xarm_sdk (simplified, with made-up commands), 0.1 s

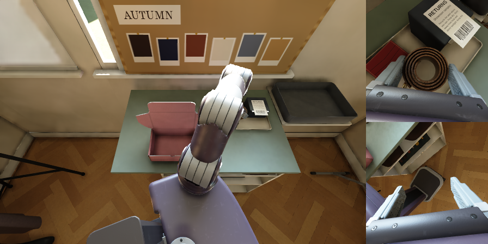R 316 -180 1094, 8 42 -90, 67 -69 -26, 94. L 486 493 878, 62 13 -77, 21 -98 0, 86. Base. Head 70 57. Camera -34 68 1635, 19 52 -84, 94 -34 0
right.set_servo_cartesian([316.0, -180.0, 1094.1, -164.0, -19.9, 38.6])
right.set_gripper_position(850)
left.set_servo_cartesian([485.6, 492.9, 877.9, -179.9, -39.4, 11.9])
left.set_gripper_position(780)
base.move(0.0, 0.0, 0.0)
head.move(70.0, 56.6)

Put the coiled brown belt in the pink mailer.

right.set_servo_cartesian([316.2, -180.2, 1094.1, -163.9, -20.0, 38.6])
left.set_servo_cartesian([486.7, 493.7, 917.5, -179.9, -39.5, 11.8])
left.set_gripper_position(633)
head.move(69.9, 56.6)
